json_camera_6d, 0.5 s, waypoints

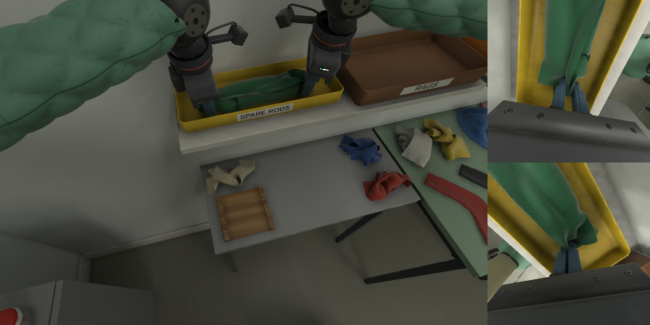R 139 -166 509, -7 40 91, 17 -90 41, 2. L -74 -118 485, 7 40 92, 28 87 -40, 13. Base. Camera 748, -3 -52 -85
{"right": {"position": [0.139, -0.166, 0.509], "rotation": [-0.983, -0.185, 0.005, 0.171, -0.896, 0.409], "gripper": 0.002}, "left": {"position": [-0.074, -0.118, 0.485], "rotation": [0.957, -0.285, 0.052, 0.282, 0.873, -0.398], "gripper": 0.013}, "base": [0.000, 0.000, 0.000]}

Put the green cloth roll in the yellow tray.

{"right": {"position": [0.139, -0.166, 0.509], "rotation": [-0.983, -0.184, 0.005, 0.170, -0.896, 0.410], "gripper": 0.017}, "left": {"position": [-0.073, -0.117, 0.486], "rotation": [0.957, -0.284, 0.053, 0.281, 0.873, -0.399], "gripper": 0.028}, "base": [0.000, 0.000, 0.000]}
